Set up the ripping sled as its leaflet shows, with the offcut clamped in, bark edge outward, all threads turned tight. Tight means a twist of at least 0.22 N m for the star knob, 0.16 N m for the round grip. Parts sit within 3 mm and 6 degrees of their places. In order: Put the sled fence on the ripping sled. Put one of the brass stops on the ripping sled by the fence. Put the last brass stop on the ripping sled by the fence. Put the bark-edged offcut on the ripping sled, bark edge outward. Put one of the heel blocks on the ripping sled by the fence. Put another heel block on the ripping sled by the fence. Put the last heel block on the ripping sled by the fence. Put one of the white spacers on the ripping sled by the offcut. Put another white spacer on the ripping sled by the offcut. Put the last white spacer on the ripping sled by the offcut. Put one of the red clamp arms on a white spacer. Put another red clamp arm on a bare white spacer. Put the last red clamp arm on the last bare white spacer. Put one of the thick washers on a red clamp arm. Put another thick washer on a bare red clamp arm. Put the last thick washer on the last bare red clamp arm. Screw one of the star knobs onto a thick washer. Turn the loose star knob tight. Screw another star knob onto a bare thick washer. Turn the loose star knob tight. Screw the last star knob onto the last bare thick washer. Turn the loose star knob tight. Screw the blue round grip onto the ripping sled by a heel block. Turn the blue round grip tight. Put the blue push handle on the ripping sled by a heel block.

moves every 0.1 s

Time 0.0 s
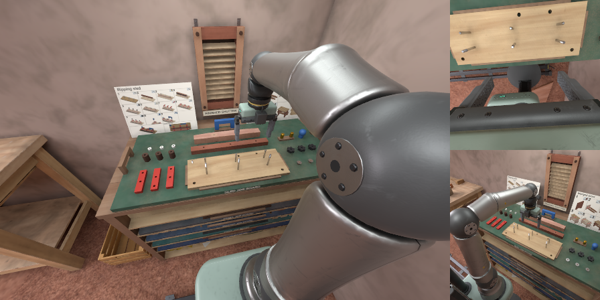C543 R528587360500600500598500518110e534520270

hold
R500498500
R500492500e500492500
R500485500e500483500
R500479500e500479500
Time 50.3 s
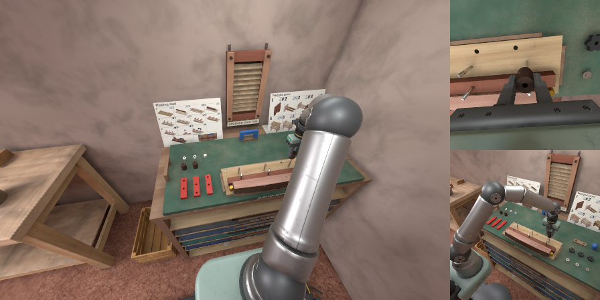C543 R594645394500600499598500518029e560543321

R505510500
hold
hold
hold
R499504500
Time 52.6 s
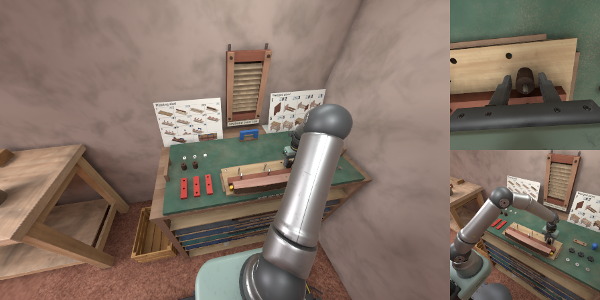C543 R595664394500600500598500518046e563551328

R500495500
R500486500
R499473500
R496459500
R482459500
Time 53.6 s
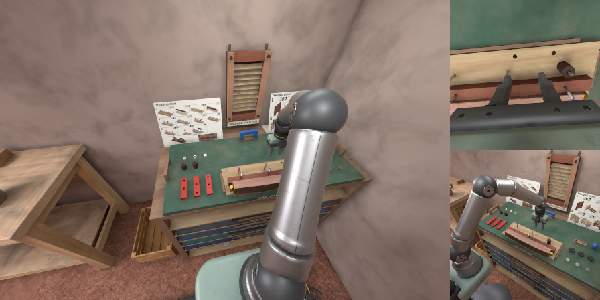C543 R566644394500600500598499518046e547538319

R437501502
R437501501
R437501502
R438501502
R438501502
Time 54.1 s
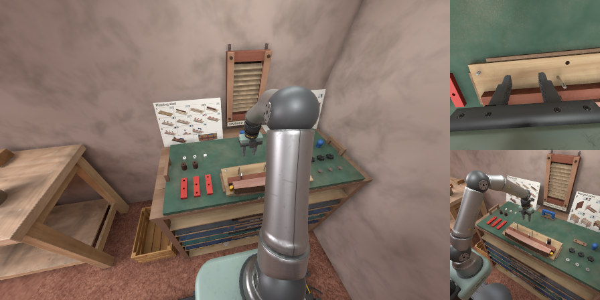C543 R531645395501600500598499518046e533537319

R438501502
R437501502
R437501501
R438501501
R438502502
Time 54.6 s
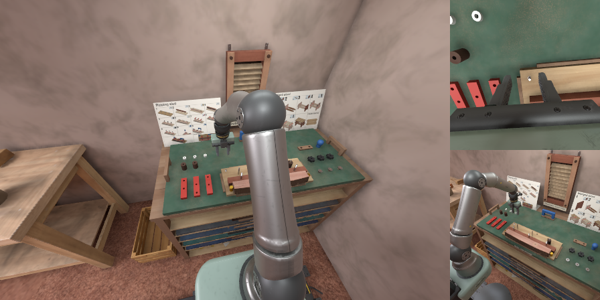C543 R496645396500600500598500518046e519541322

R438501502
R438501502
R441503502
R446508502
R461514501
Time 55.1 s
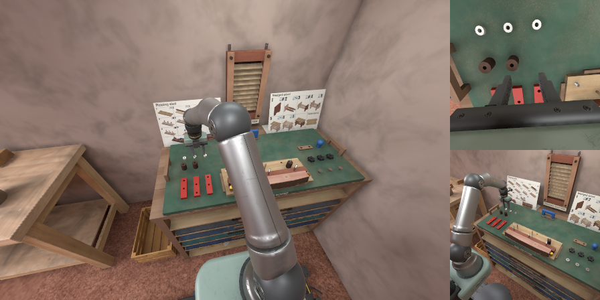C543 R463647397501600500598499518046e503550326

R480518500
R494515500
hold
R500501500
hold
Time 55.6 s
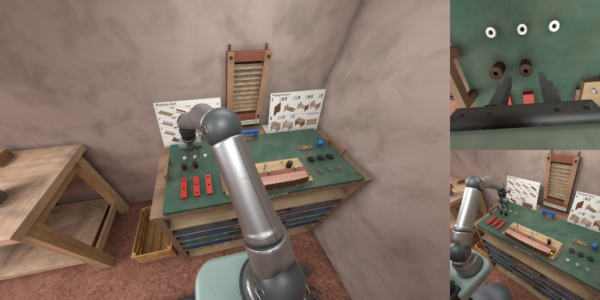C543 R458653397500600500598500518046e500553328

hold
R501509499
R502518499
R502525499
R501526499
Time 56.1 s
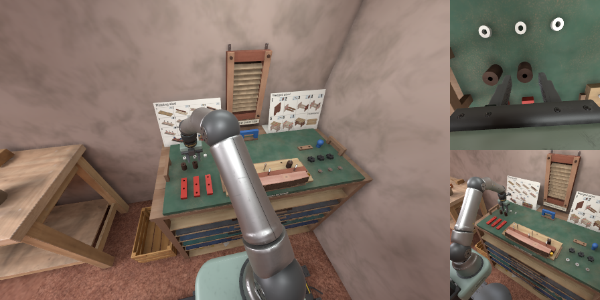C543 R458661397500600500598500518046e499556330

R500523500
R500520500
R500511500
hold
hold
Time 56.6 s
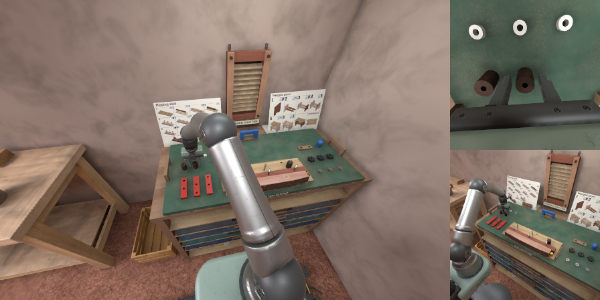C543 R458668397500600500598500518046e498559332

R500500500500500500460
R500500500500500500460
R500500500500500500469
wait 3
R500498500
R500491500
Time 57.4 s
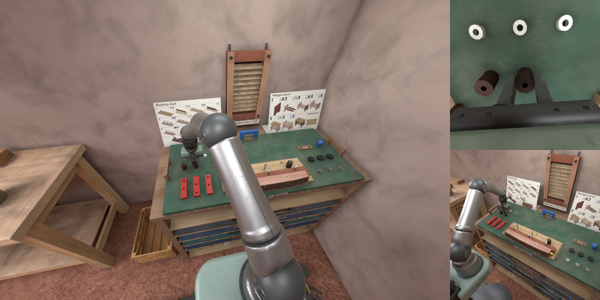C543 R458668397500600500598500518029e498559332

R501482500
R502469500
R506458499
R519455498
R533459497
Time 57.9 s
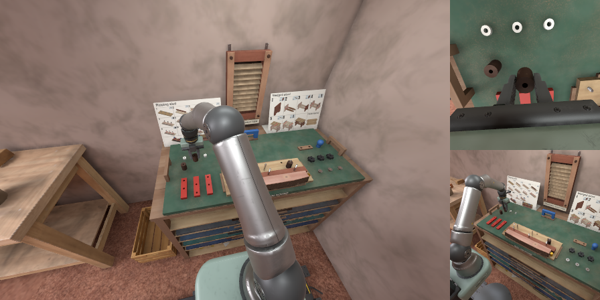C543 R462650397500600501598500518029e503550326

R546474495
R555488494499500500500
R558497494
R559500495
R559500494
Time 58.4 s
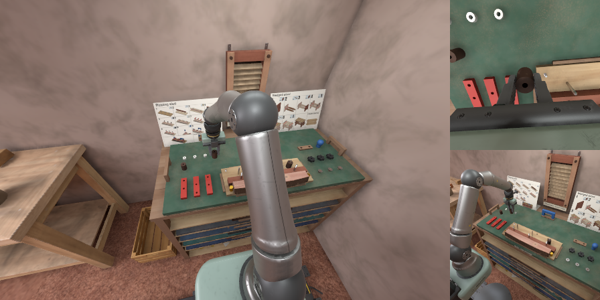C543 R491642394500600500598500518029e518539319

R559500494
R559500494
R558500495
R558500494
R559500494
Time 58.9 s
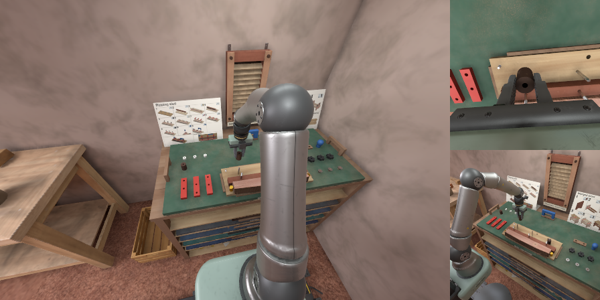C543 R524642390500600500598500518029e531535315

R559500494
R558500494
R553500495
R546502496
R531508497
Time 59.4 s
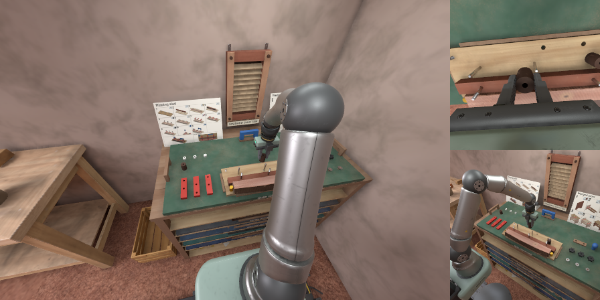C543 R554643387500600500598500518029e541534313

R515513499
R504509500
R501503500
hold
hold
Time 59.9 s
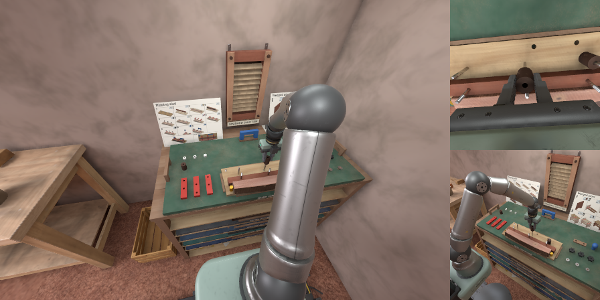C543 R558646387500600500598500518029e543535315

R500505500
R500509500
R500510500
R500511500
R500517500
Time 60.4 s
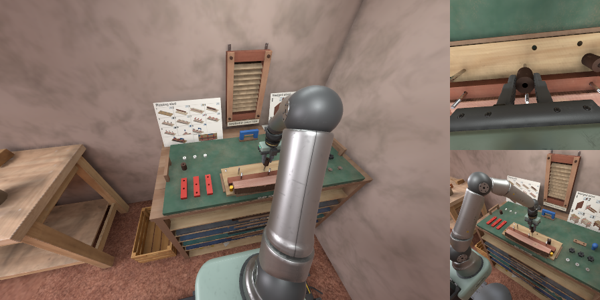C543 R558651387500600500598500518029e544537317

R500523500
R500524500
R500522500
R500517500
R500511500
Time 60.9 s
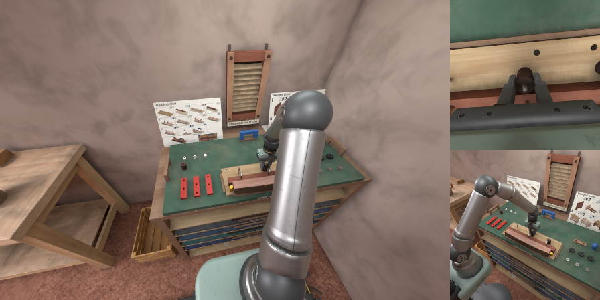C543 R558662387500600500598500518029e545541323

hold
R500501500
hold
hold
R500501500500500501517
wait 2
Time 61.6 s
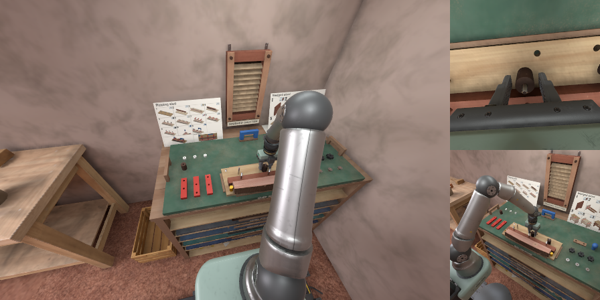C543 R558664387499600500598501518046e545542323

hold
hold
R500500500
R500495500
R500487500
R499475500
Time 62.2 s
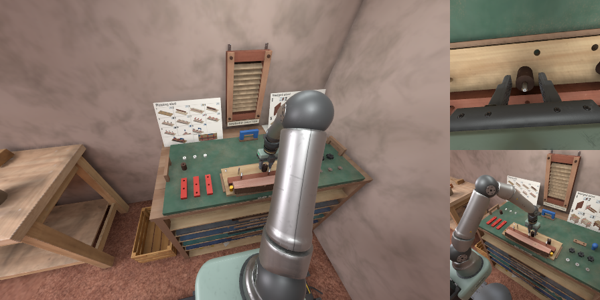C543 R558661387499600500598501518046e545541322

R497462500
R485460501
R465469502
R449483504
R442494504
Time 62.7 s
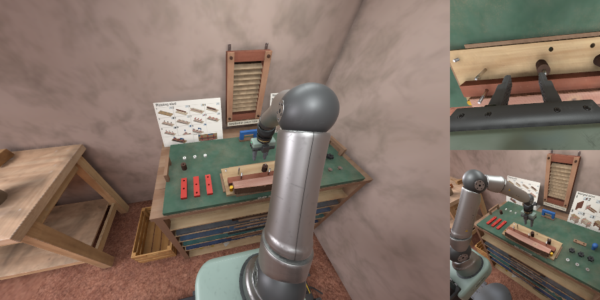C543 R544644388499600500598501518046e538534314

R440500504
R440502504
R440502504
R440501504
R440501504
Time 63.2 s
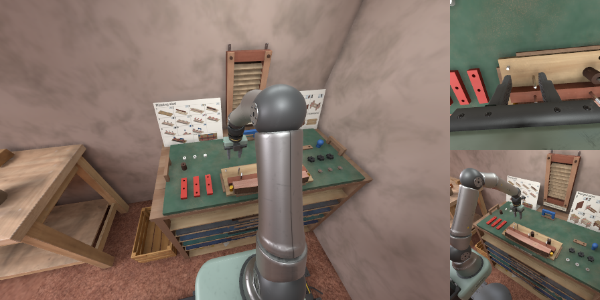C543 R511645390499600500598501518046e526536316

R441501504
R441501504
R440501503
R440501504
R440501504
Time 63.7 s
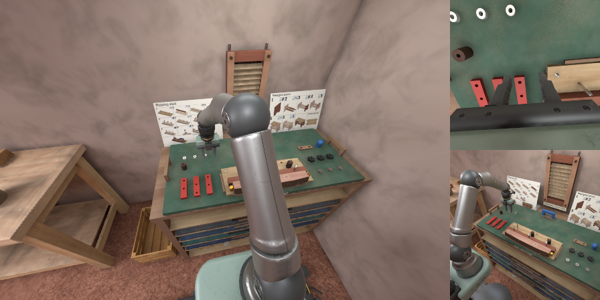C543 R478645392500600500598501518046e511542321

R441501504
R441501504
R444504504
R450510503
R464514502
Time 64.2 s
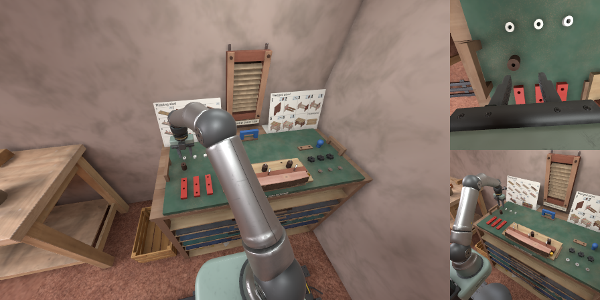C543 R447647394500600500598500518046e495554326

R482517502
R495514501
R499507501
hold
hold
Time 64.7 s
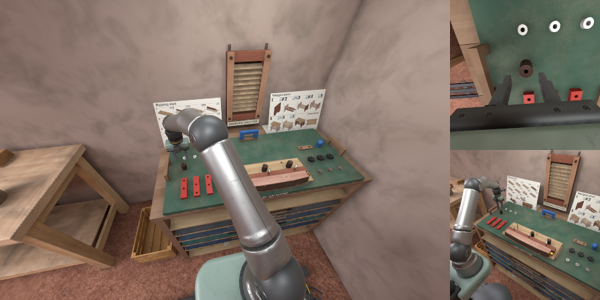C543 R442653395499600500598501518046e492558328

hold
R501509499
R502518498500500499500e501505505
R502524498
R501525499
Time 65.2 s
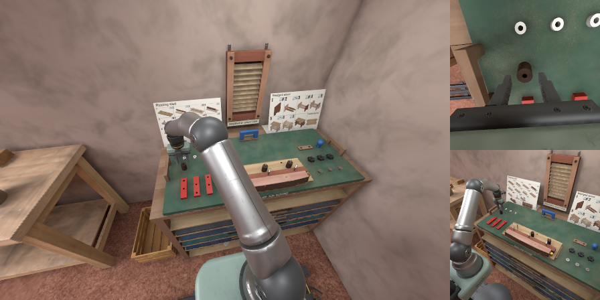C543 R442661394500600500598500518046e492561330

R500524499
R500520500
R500511500
hold
hold
hold
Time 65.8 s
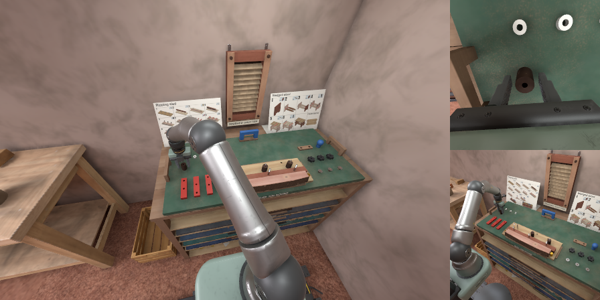C543 R442668394500600500598500518046e490564332

R500500500500500500460
R500500500500500500460
R500500500500500500471
hold
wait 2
R500495500
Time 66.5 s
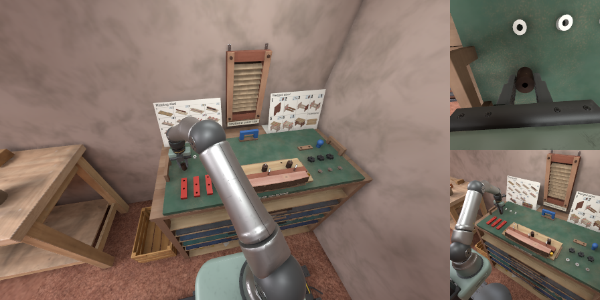C543 R442668394500600500598500518029e490564332

R500486500
R501472500
R504458499
R515453497
R531457495
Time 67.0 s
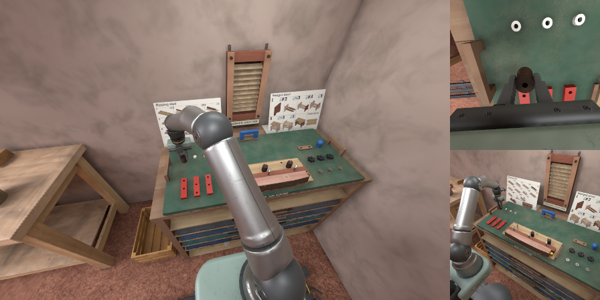C543 R447649393500600500598500518029e495555327

R546469493
R555484490
R560495489
R561499489
R561500490
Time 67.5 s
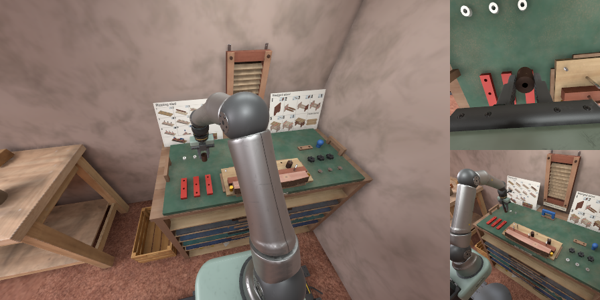C543 R478642387500600500598500518029e512540318

R561500490
R561500489
R561500489
R558500490
R555501490
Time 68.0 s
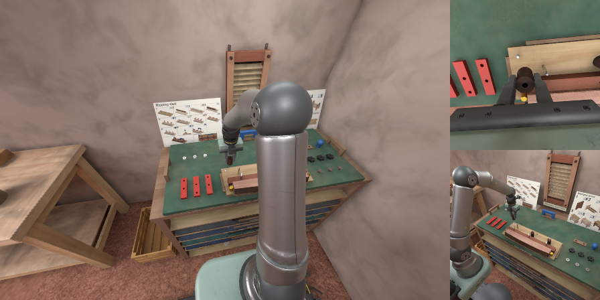C543 R511642382500600500598500518029e526532310

R542505492
R525511496
R510512499
R503506500
hold
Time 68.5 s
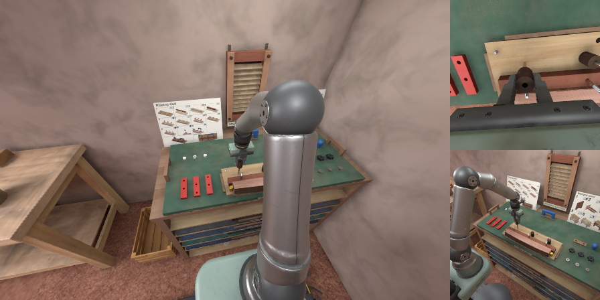C543 R521646380500600500598500518029e530532309

hold
hold
R499505500
R499509500
R500510500
R500511500
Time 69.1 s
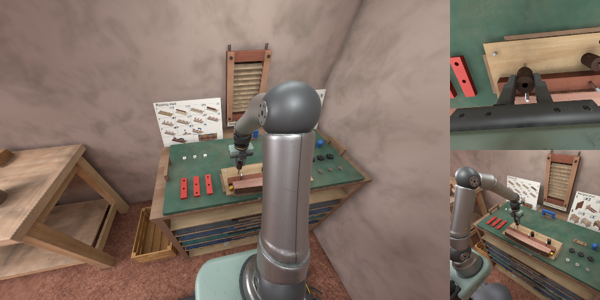C543 R521649380500600500598500518029e530533311

R500517500
R500523500
R500524500
R500522500
R500517500
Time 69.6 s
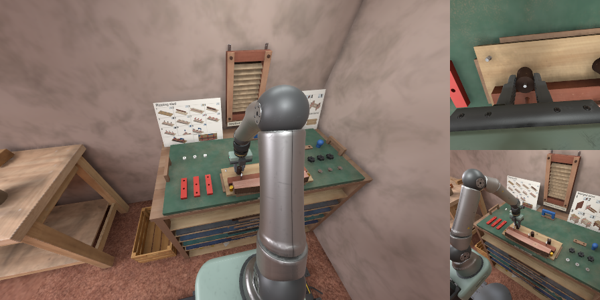C543 R521661380500600500598500518029e529537318

R500511500
hold
R500501500
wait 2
R500501500500500500512
hold
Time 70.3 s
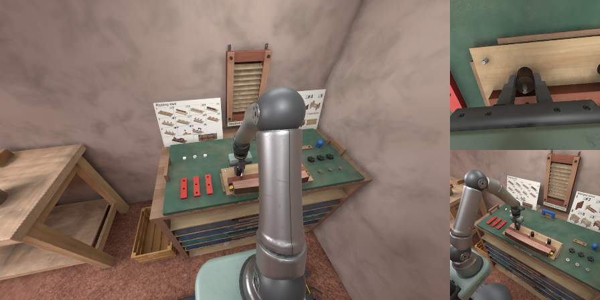C543 R521663380500600500598500518031e529538320

hold
hold
hold
hold
R500495500
R500485500
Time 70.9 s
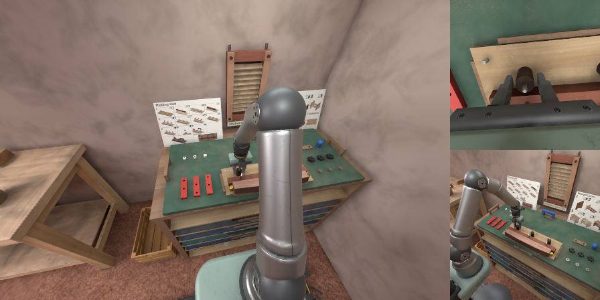C543 R521662380500600500598500518041e529538319

R498471501
R495457504
R484459513
R467474526
R454490536
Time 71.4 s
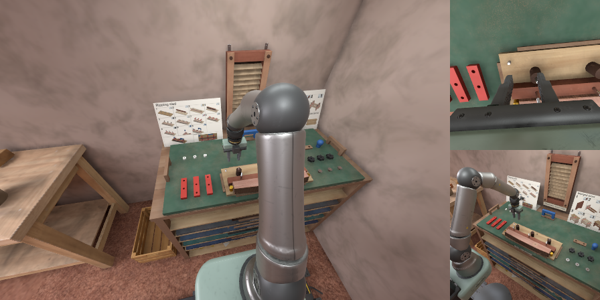C543 R511645388500600500598500518041e527534314

R450498539
R451501540
R450503541
R450504540
R451504539
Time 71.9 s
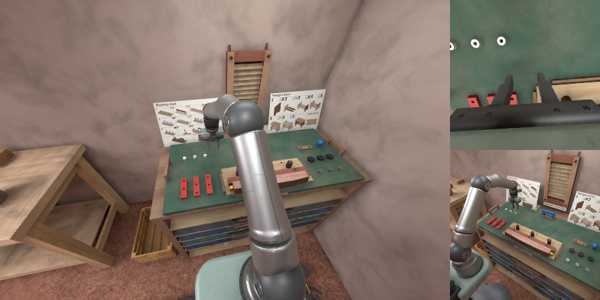C543 R483645410500600499598500518041e514550331

R456513535501499501500
R465527529
R478533519
R490529509
R498519503
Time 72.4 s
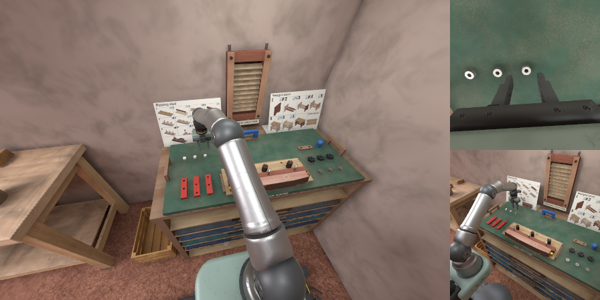C543 R470659421500600500598500519041e504570342

hold
hold
hold
hold
R501507499500500500495
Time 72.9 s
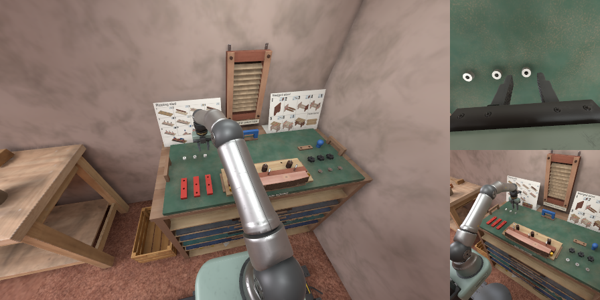C543 R470660421499600500598500519041e504571343

R502514497
R502521496
R502522496
R501521498
R501516500
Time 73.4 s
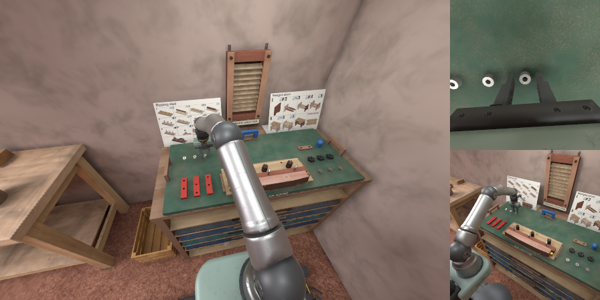C543 R471671420500600500598500519036e503573344

R500509500
hold
hold
hold
R500500500500500500464
hold
